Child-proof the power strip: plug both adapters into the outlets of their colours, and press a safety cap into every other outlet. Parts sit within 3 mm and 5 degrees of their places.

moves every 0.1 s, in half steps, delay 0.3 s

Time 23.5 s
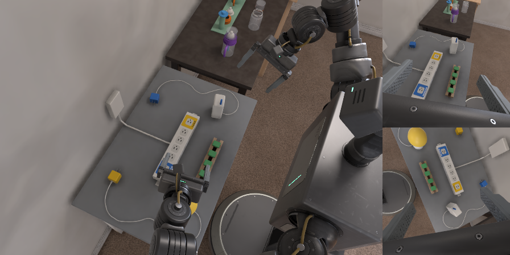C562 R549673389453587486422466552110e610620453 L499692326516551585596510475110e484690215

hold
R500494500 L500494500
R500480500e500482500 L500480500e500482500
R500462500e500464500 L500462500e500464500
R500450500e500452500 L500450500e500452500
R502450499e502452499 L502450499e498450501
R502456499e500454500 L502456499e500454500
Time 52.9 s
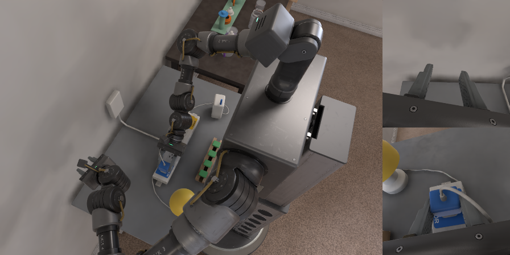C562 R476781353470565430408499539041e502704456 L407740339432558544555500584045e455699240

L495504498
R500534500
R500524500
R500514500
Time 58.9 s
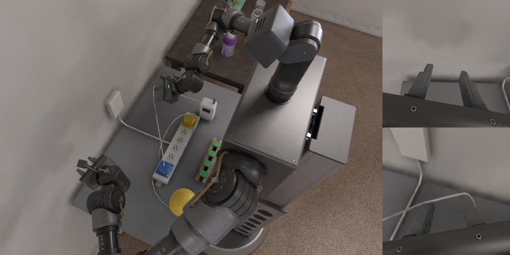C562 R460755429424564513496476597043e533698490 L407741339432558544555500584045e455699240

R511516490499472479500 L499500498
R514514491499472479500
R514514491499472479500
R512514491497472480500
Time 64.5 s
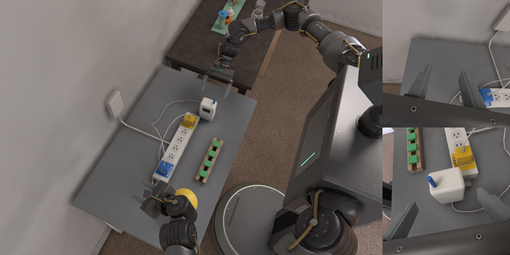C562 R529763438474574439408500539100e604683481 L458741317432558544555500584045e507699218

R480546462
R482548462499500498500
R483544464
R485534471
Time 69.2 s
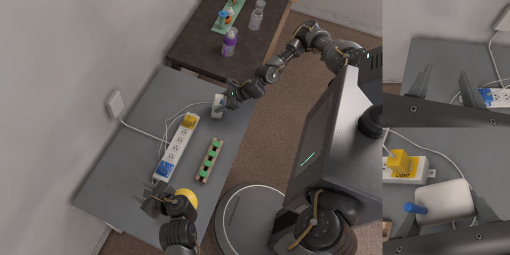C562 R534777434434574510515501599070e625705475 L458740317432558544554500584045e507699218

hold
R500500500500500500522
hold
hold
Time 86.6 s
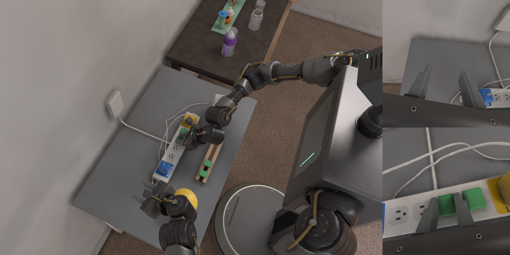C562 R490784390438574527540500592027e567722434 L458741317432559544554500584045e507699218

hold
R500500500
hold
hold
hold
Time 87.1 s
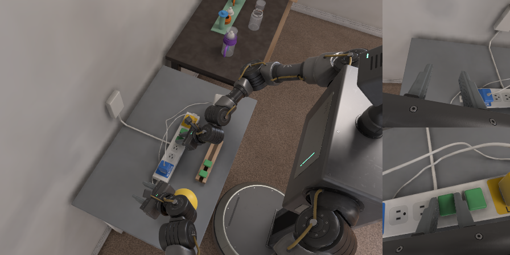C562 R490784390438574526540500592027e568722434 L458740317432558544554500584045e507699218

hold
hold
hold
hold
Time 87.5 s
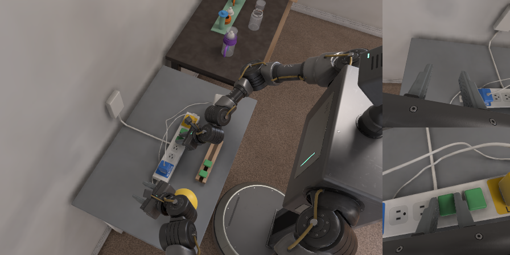C562 R490784390439574526540500592027e568722434 L458740317432558544555500584045e507699218

R500500500500500500511
hold
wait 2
R504496499 L503504503
R513476495 L515518514497498499500
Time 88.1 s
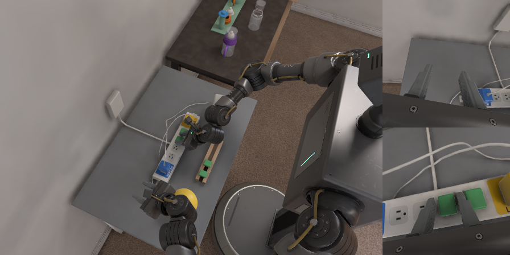C562 R490784390438574526540501592038e568722434 L458740317432558544555500584045e507699218

R523450494 L531534527497496497500
R523424505 L549550542496492495500
R516410522 L561558552495490493500
R511406543 L572562559495490491500
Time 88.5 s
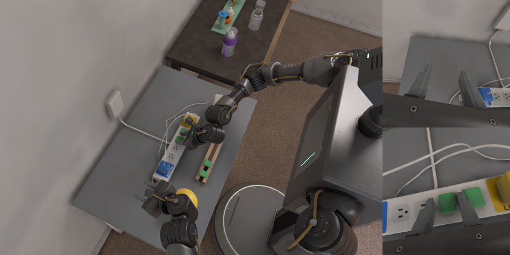C562 R492779389439574526540501592038e570724434 L461744319432560543553500584045e507703221

R509412561 L577558560494488489500
R511434583 L584552557496488489500
R512452598 L590548557498488488500
R513464608 L592542554498490488500e496534582
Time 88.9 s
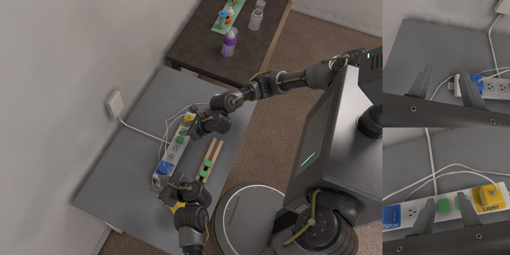C562 R495764395439575526540501592038e579734430 L472754329433564537549500587045e508713230

R513470608 L597542552498490488500
R513474602 L600540547498492488500
R511476590 L598540541497496492500
R508482569 L594542536496500495500
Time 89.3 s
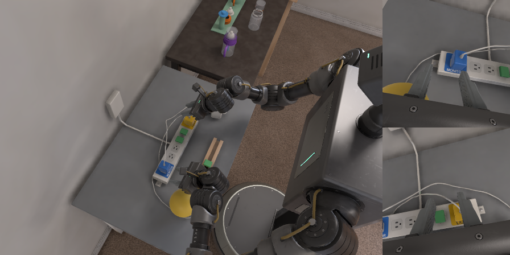C562 R497755414439575526540501592038e590743421 L490763340435570531542499591045e506721246

R504488547 L585540531495502498500
R502496525 L564532524
L546524515497502499500
L522512507
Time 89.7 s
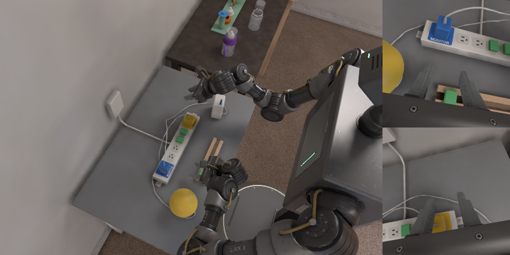C562 R499751431439574526540501592038e591747411 L511772348438573527539499592045e509728265

hold
R499498498
hold
L500500500
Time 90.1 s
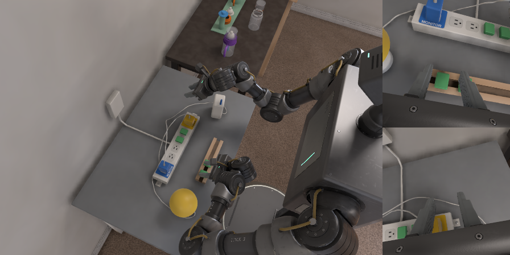C562 R499751432439574526540500592038e591747411 L517775351438574527540500592045e510730270

L500510500
L500524500
L499538503
L501548502499500498500
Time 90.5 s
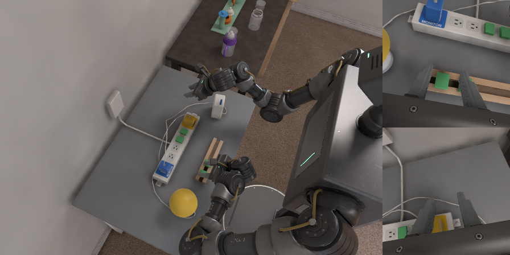C562 R499751432439574526540500592038e591747411 L516775351439574527540500592045e510730270

L501544502
L502534499
L499520498
hold
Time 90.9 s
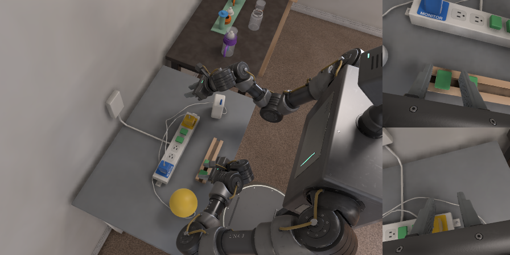C562 R499751432439574526540500592038e591747411 L516783351439574527540500592045e508728273

hold
L500500500500500500460
L500500500500500500460
L500500500500500500460
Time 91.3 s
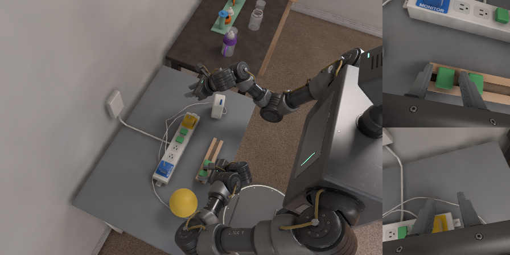C562 R499751432439574526540500592038e591747411 L516786351439574527540500592045e507726275

L500500500500500500470
hold
hold
L503478501
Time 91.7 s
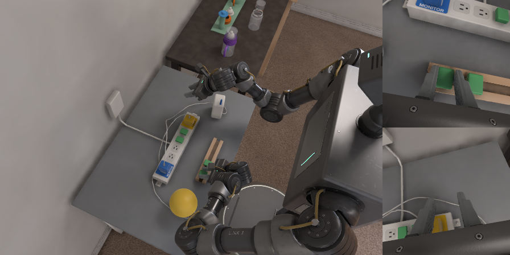C562 R499751432439574526540500592038e591747411 L516787351439574527540500592027e507726275

L497460503
L473456514
L444466528
L423478540
L416488545
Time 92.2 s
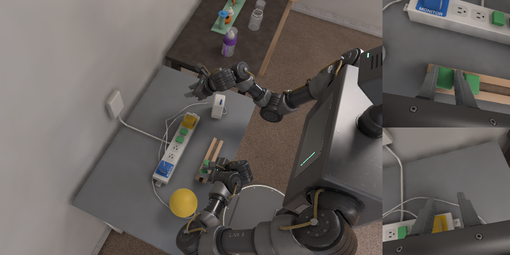C562 R499751432439574526540500592038e591747411 L516783351439575527540500592027e509728273

L418492544
L427494539
L447494530
L461496521
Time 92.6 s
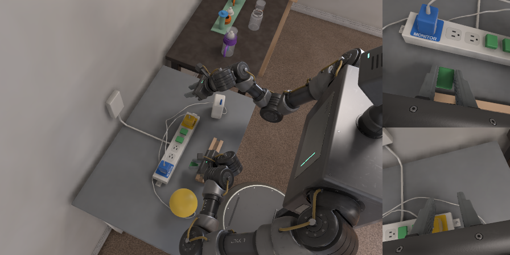C562 R499751432439574526540500592038e591747411 L501778359439575527540500592027e511730272

L479498512
hold
hold
hold
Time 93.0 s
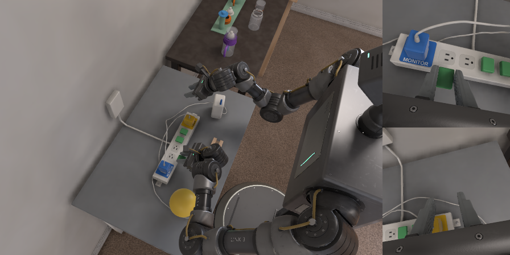C562 R499751432439574526540500592038e591747411 L491777364439575527540500592027e510729274

hold
L484502508498500501500
L465506515e498498511
L452508521e495496515
L455510518
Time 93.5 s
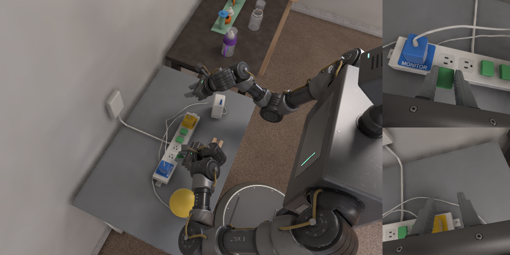C562 R499751432439574526540500592038e591747411 L490777364439574527540500592027e510729275

L467508514
L483512506
L494516502
L500516500
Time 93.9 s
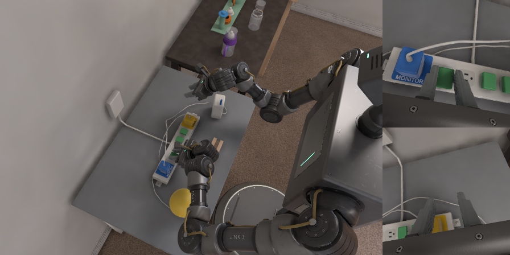C562 R499751432439574526540500592038e591747410 L483779368439575526540501592027e509728278

L500512500
hold
hold
L500518500
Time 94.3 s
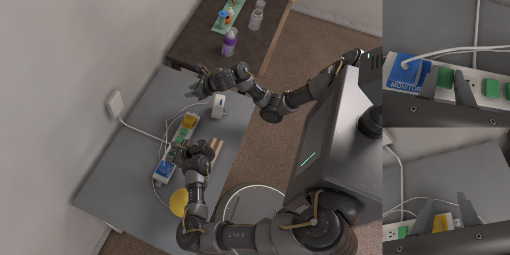C562 R499751432438574526540500592038e591747410 L480781369439574526540501592027e508727279

L500530500
L500536500
L500538500
L500542500
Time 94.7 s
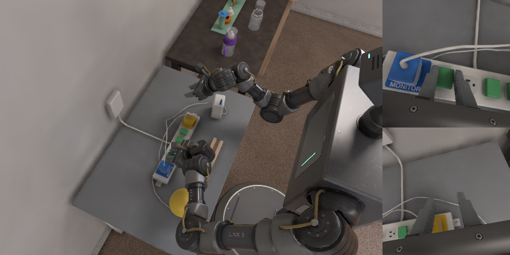C562 R499751432438574526540500592038e591747411 L480782369438574527540500592027e507726279

L500542500
hold
L500534500
L500526500
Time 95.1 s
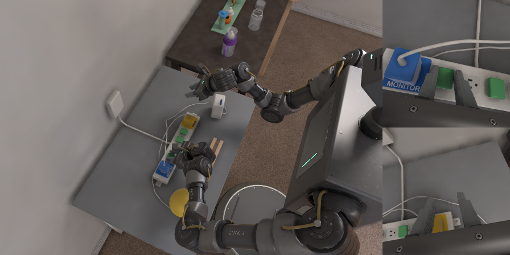C562 R500750431438574527540500592038e591747411 L480784369437573527539500592027e506725280

L500514500
L500504500
L500496500
L500494500
hold
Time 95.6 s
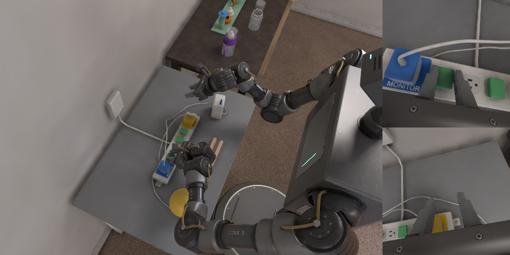C562 R500751432438574527540500592038e591747411 L480784369437573527540500592027e506725280

hold
hold
hold
L500500500
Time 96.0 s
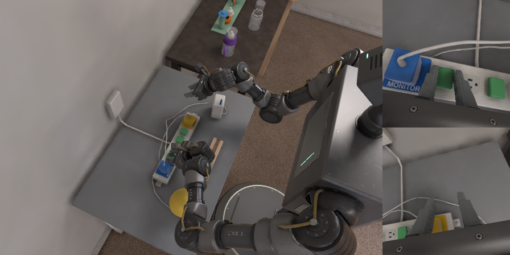C562 R499751432439574526540500592038e591747410 L480784369439574526540501592027e507726279

hold
hold
hold
hold
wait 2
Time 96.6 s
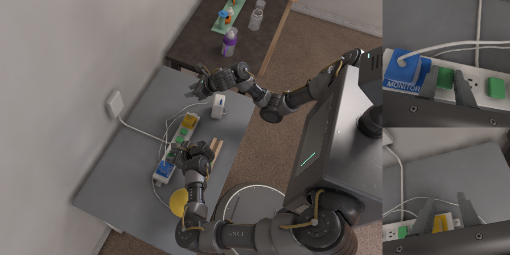C562 R499751432438574526540500592038e591747410 L480784369439574526540501592027e507726279

hold
L500500500500500500511
hold
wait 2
L504496499
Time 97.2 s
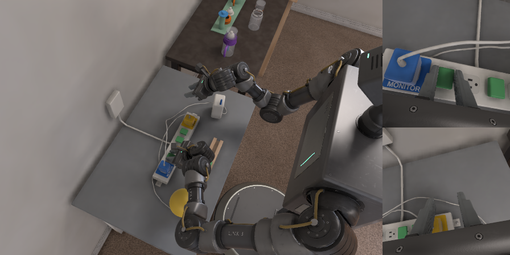C562 R499751432439574526540500592038e591747410 L480784369439574526540501592027e507726279

L519478493
L540464488
L573470484500500500503
L598486484500498500504
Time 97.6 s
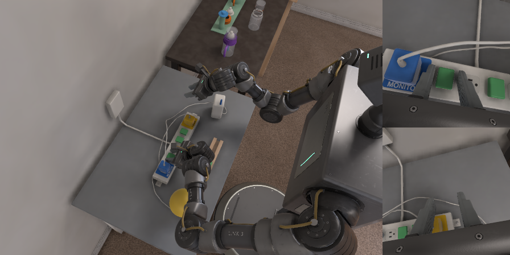C562 R499751432439574526540500592038e591747410 L480784369439574526540501592038e507726279

L614498485
L612502487
L610504488
L598502488
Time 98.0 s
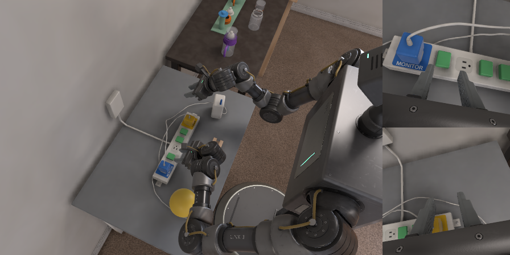C562 R499751432439574526540500592038e591747410 L493779366439574527540500592042e510730277

L577502489
L553502494500500500503
L526502497
hold
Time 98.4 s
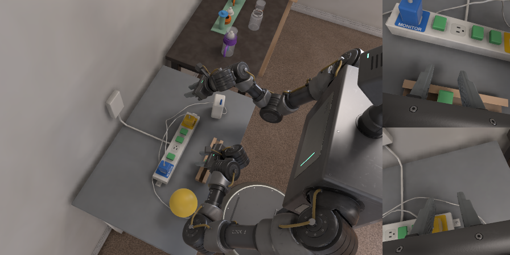C562 R499751432439574526540500592038e591747410 L514779363438574526540500592042e513732281

hold
hold
hold
L502518499
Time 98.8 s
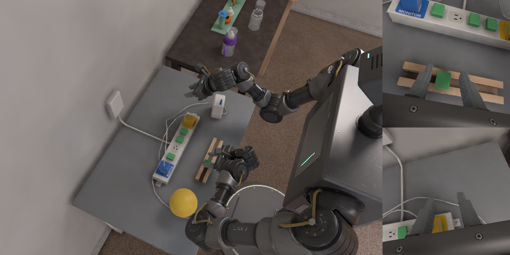C562 R499751432439574526540500592038e591747410 L521779363438574526540500592045e515733283

L502534499
L500540500
L498532501
L500518500
hold
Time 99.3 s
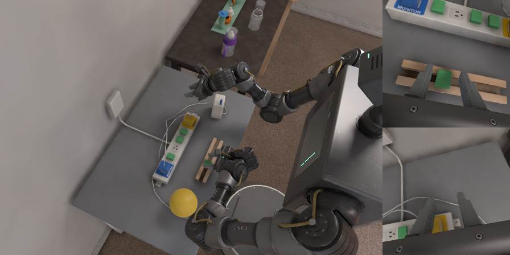C562 R499751432439574526540500592038e591747410 L522782363438574526540500592045e514732284

hold
L500500500499500498460
L500500500499500498460
L500500500500500500460
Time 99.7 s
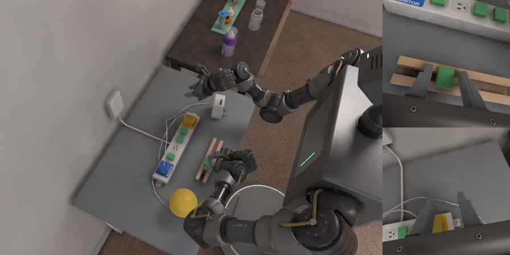C562 R499751432439574526540500592038e591747410 L522786363438574526540500592045e513731285

L500500500500500500464
L500500500
L500500500500500500500
hold
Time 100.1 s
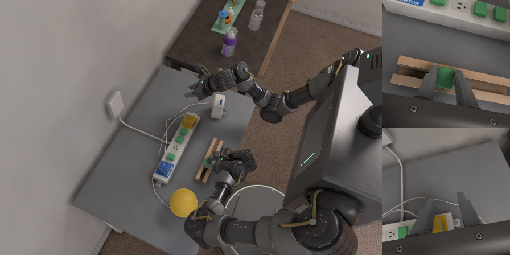C562 R499751432439574526540500592038e591747410 L522786363439575526540500592027e514732285

hold
L500480500
L494462502
L472456512
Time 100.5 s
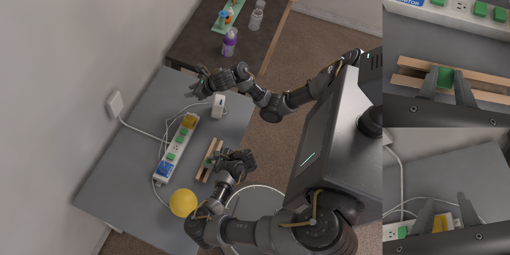C562 R499751432439574526540500592038e591747410 L521786363439575526540500592027e514732285

L445466524
L424478536
L414488539
L414492539501502502500
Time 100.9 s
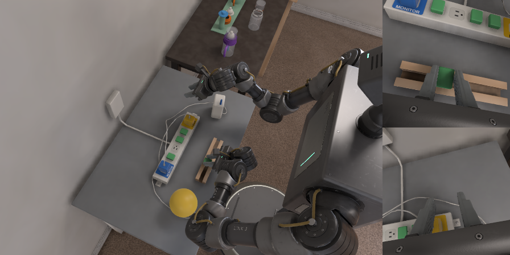C562 R499751432438574526540500592038e591747410 L520781364439575526540500592027e515733283

L424494536
L442496527
L460496519
L480498509
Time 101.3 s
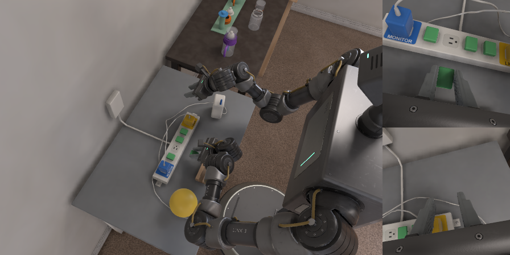C562 R499751432439574526540500592038e591747410 L504778371439575526540501592027e514732284

hold
hold
hold
L483502506
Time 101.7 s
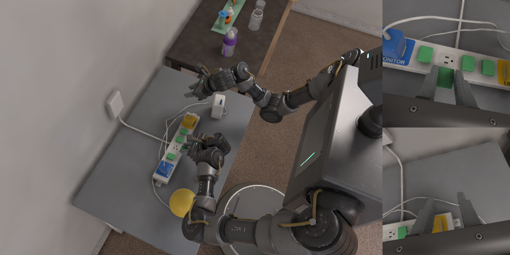C562 R499751432439574526540500592038e591747410 L495777375439574527540500592027e512730286

L465504515
L454506521
L456508520502500499500e496492512
L469508513
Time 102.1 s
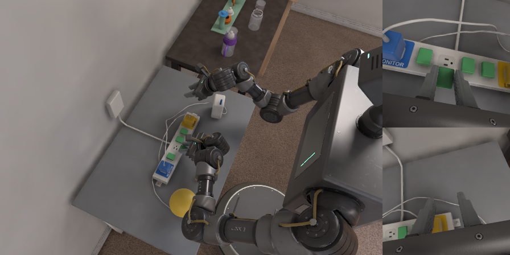C562 R499751432438574526540500592038e591747410 L493778376439574527540500592027e512730286

L485512505
L496514501
L500518500
hold
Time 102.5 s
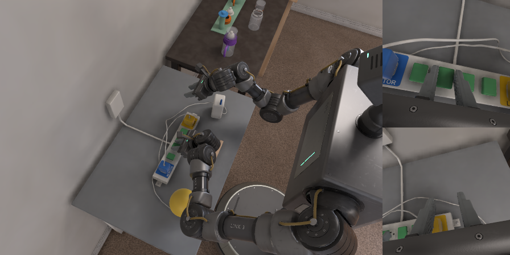C562 R499751432439574526540500592038e591747411 L485779379439574527540500592027e511728288

hold
hold
L500518500
L502528499
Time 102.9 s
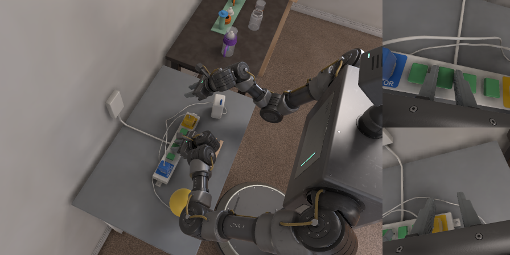C562 R499751432438574526540500592038e591747411 L485781379438574527540500592027e510727289

L500536500
L500538500
L500540500
L500542500
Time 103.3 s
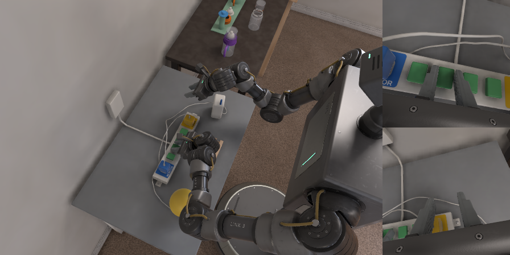C562 R500750431438574527540500592038e591747411 L485783379438573527540499592027e510727289

hold
hold
L502524499
L502512499
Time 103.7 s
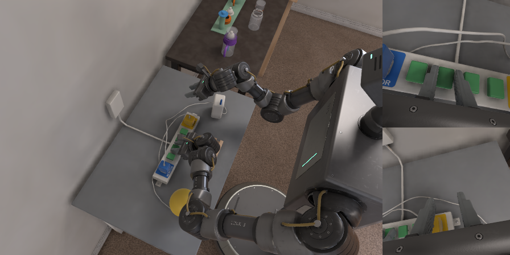C562 R500750431438574527540500592038e591747411 L485784379437573528539499592027e509725290

L502502499
L502494499
L502492499
L502492499499500498500
hold
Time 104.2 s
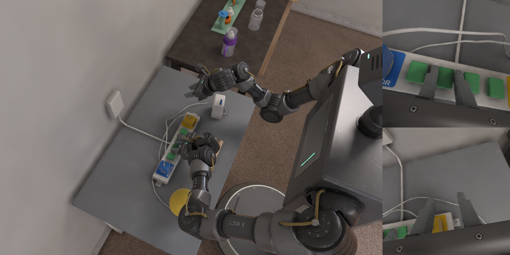C562 R499751432439574526540500592038e591747410 L485784379438574527540500592027e509727290

hold
hold
L502498499
hold
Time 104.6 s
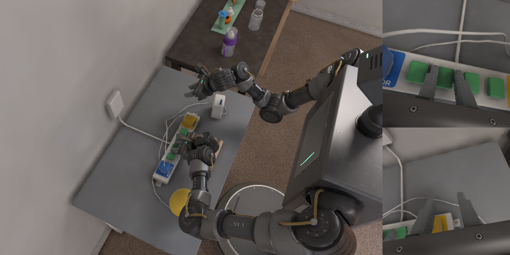C562 R499751432439574526540500592038e591747410 L485784379439574527540500592027e510727290

hold
hold
L500500500
hold
hold
